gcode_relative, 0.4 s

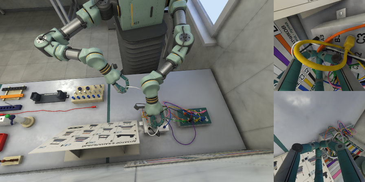R 466 -220 150, 43 44 -79, 56 56 61, 5, tips 0 -8 142, 11 3 143, -11 3 143. L 697 -106 104, 62 2 -78, -78 -8 -62, 2, tips 0 3 145, 9 -8 146, -11 -7 146. Base. Camera 802 -242 777, -44 12 -89, 28 96 0

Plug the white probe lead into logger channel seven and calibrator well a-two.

T1 G91 G1 X0.7 Y-0.1 Z-0.4 A0.0 B0.0 C0.0 S12.7
T2 G91 G1 X0.5 Y0.2 Z-4.1 A0.0 B0.0 C0.0 S0.0
T2 M100 (thumb) 0.0 0.3 0.0
T2 M100 (index) 0.1 -0.3 0.5
T2 M100 (middle) -0.1 -0.4 0.7
